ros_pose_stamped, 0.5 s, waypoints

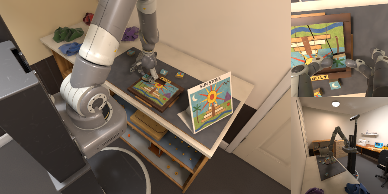R 482 172 860, 0 5 -100, -1 100 5, 32, tips 0 -29 158, 30 95 177, 0 25 160, -30 95 177. Base. Camera -64 -411 1570, 46 49 -74, 75 -66 3
pose: {position: {x: 0.4816, y: 0.1722, z: 0.8603}, orientation: {x: -0.004, y: 1.000, z: 0.024, w: 0.001}}
gripper: {position: 0.0316}
thumb: {thumb_x: 0.0000, thumb_y: -0.0294, thumb_z: 0.1579}
index: {index_x: 0.0303, index_y: 0.0948, index_z: 0.1766}
middle: {middle_x: 0.0000, middle_y: 0.0255, middle_z: 0.1597}
ring: {ring_x: -0.0303, ring_y: 0.0946, ring_z: 0.1766}
base: {forward: 0.0000, left: 0.0000, turn_left: 0.000}

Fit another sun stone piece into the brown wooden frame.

pose: {position: {x: 0.4808, y: 0.1733, z: 0.8447}, orientation: {x: 0.002, y: 1.000, z: 0.023, w: 0.001}}
gripper: {position: 0.0166}
thumb: {thumb_x: 0.0000, thumb_y: -0.0258, thumb_z: 0.1567}
index: {index_x: 0.0303, index_y: 0.0947, index_z: 0.1767}
middle: {middle_x: 0.0000, middle_y: 0.0204, middle_z: 0.1575}
ring: {ring_x: -0.0303, ring_y: 0.0942, ring_z: 0.1768}
